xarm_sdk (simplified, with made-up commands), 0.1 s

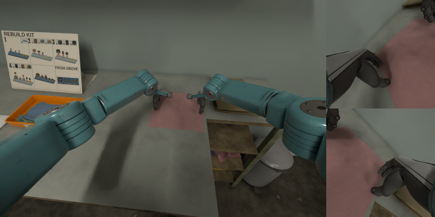R 704 -102 31, 0 0 -100, 100 0 0, 48, tips 15 15 124, 21 79 125, 4 78 125. L 704 108 31, 0 0 -100, -100 0 0, 49, tips 15 -15 124, 21 -79 126, 5 -79 125. Base. Head 7 45. Camera 159 10 540, 71 9 -70, 12 -99 0
right.set_servo_cartesian([704.5, -101.9, 30.5, -180.0, -0.2, 90.2])
right.set_gripper_position(429)
right.move_thumb(15.0, 15.0, 124.2)
right.move_index(21.5, 78.5, 125.1)
right.move_middle(3.9, 78.4, 125.0)
left.set_servo_cartesian([703.5, 108.5, 30.5, 180.0, -0.1, -89.8])
left.set_gripper_position(435)
left.move_thumb(15.2, -14.7, 124.4)
left.move_index(21.0, -78.9, 125.6)
left.move_middle(4.5, -78.8, 125.0)
base.move(0.0, 0.0, 0.0)
head.move(6.9, 44.6)

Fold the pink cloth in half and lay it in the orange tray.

right.set_servo_cartesian([705.5, -101.8, 27.5, -180.0, -0.2, 90.1])
right.set_gripper_position(431)
right.move_thumb(15.2, 14.9, 124.2)
right.move_index(21.4, 78.6, 125.1)
right.move_middle(3.9, 78.5, 125.0)
left.set_servo_cartesian([703.4, 109.5, 27.5, 180.0, -0.1, -89.8])
left.set_gripper_position(436)
left.move_thumb(15.3, -14.6, 124.4)
left.move_middle(4.6, -78.8, 125.0)
base.move(0.0, 0.2, 0.0)
head.move(7.1, 44.6)
